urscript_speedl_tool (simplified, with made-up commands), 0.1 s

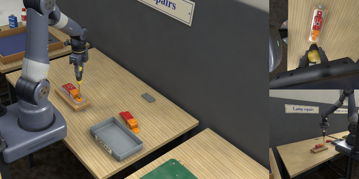R -214 913 1424, 0 100 0, 35 -1 94, 31. Base. Camera 1136, 4 57 82, 100 -8 0

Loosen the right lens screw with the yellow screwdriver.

speedl(in_tool([0.001, 0.006, -0.001, -0.01, -0.01, -2.15]), a=5)
rq_move(205)
set_base([0.000, 0.000, 0.00])
